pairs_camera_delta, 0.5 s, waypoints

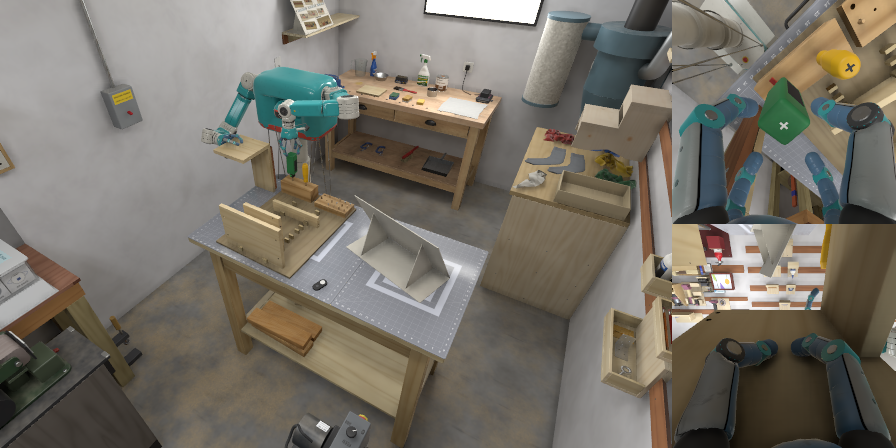R -475 -386 1873, 86 31 -41, 35 -93 3, 22, tips 0 -17 122, 18 0 123, 0 18 122, -18 0 123. L -222 -361 1868, -1 77 63, 89 29 -34, 66, tips 0 40 123, 39 0 123, 0 -39 123, -39 0 123. Base. Camera 2123, 0 -77 -63

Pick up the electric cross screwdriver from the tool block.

R: position x=+0 y=+0 z=+0 rotation rx=-0.2 ry=-0.2 rz=+0.1 grip=-15 thumb thumb_x=+0 thumb_y=+30 thumb_z=-21 index index_x=-41 index_y=-1 index_z=-39 middle middle_x=+0 middle_y=-41 middle_z=-39 ring ring_x=+41 ring_y=-1 ring_z=-40 | L: position x=+1 y=+70 z=+57 rotation rx=+0.0 ry=-1.5 rz=-1.3 grip=-6 thumb thumb_x=+0 thumb_y=-4 thumb_z=+0 index index_x=-2 index_y=+0 index_z=+0 middle middle_x=+0 middle_y=+2 middle_z=+0 ring ring_x=+2 ring_y=+0 ring_z=+0
